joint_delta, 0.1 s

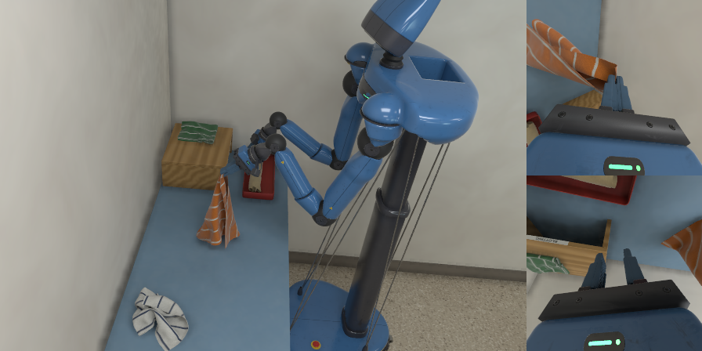R joints 6 -4 129 3 -95 -26, 482 -249 1066, 50 0 -87, -30 94 -18, 34. L joints -21 12 131 -16 -93 -78, 564 101 1221, 79 0 -62, 62 0 79, 2. Torso joints 811. Base. Camera 471 1508 2245, -3 -81 -59, -100 -3 9

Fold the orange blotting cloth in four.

R500500503500497500500 L500502502500496499498 T492 B500500500
